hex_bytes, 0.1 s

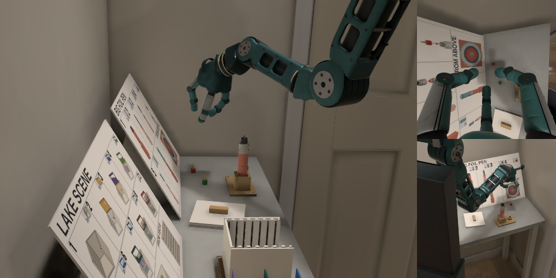R -5 322 1224, -27 90 35, 79 41 -45, 37, tips 0 -26 153, 23 13 152, -23 13 153. Base. Camera 511, 1 31 95, 100 -3 0

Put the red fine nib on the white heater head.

800800800800800800BFF800800800800800800800800800800800800
